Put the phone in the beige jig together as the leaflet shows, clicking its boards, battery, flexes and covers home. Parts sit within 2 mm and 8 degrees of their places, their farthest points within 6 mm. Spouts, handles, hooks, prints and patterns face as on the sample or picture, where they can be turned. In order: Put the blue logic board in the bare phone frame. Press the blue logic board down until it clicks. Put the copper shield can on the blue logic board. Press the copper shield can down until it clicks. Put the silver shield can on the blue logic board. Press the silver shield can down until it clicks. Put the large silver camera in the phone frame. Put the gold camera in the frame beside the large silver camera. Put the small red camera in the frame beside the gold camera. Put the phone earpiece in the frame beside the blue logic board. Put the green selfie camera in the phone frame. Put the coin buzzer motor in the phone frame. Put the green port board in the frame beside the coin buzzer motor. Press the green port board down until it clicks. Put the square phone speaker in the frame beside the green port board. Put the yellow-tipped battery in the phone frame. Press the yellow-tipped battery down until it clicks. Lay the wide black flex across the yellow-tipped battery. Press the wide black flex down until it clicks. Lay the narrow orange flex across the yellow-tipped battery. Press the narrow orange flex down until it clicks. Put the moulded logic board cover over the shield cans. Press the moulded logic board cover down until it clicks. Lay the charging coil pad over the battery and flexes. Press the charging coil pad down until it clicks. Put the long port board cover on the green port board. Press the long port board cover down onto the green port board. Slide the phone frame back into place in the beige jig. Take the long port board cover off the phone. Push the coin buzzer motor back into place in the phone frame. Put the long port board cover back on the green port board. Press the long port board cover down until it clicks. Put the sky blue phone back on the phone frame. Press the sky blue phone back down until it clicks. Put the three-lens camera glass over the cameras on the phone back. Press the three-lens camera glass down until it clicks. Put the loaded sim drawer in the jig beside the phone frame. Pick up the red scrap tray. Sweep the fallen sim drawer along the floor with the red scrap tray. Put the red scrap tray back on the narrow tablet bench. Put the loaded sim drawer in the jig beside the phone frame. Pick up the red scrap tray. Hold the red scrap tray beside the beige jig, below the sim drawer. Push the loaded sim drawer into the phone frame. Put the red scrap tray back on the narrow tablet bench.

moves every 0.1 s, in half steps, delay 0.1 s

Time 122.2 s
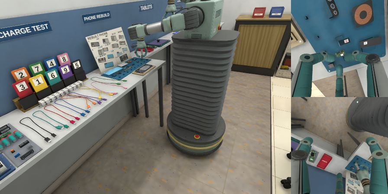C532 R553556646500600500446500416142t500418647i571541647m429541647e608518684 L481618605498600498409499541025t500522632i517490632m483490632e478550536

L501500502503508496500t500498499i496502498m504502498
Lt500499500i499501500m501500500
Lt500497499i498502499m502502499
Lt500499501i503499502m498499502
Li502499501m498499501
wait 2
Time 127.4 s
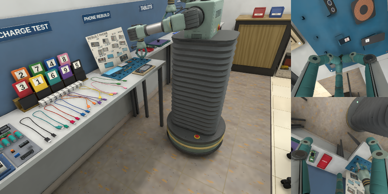C532 R553556646500600500446500416142t500418647i571541647m429541647e608518684 L482618604500600501411500546004t500515633i506498632m493495633e477551533

L530492408505516497500
L533494398507518496500
L536500391507520496500
L535506394507520496500
L532510405504518495500
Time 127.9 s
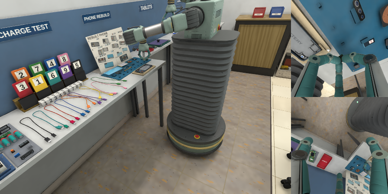C532 R553556646500600500446500416142t500418647i571541647m429541647e608518684 L488617586502600505417499556004t500515633i506498632m493495633e472552511

L527510417503516496500
L522508436503512496500
L516506455504508498500
L511502474502504499500
L505498488500502500500
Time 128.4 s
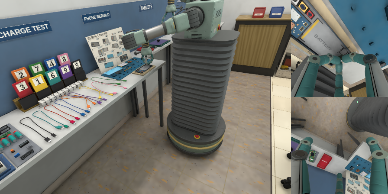C532 R553556646500600500446500416142t500418647i571541647m429541647e608518684 L494620566505599509425498566004t500515633i506498632m493495633e473554493

hold
hold
hold
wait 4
L501498502
hold
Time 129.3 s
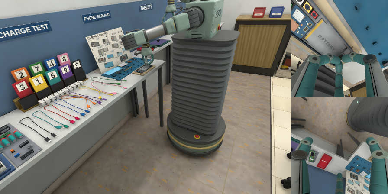C532 R553556646500600500446500416142t500418647i571541647m429541647e608518684 L495620564506599509426498567004t500515633i506498632m493495633e473554491

hold
hold
L504504498500504500500
L504508498500508500500
L504510498501510502500
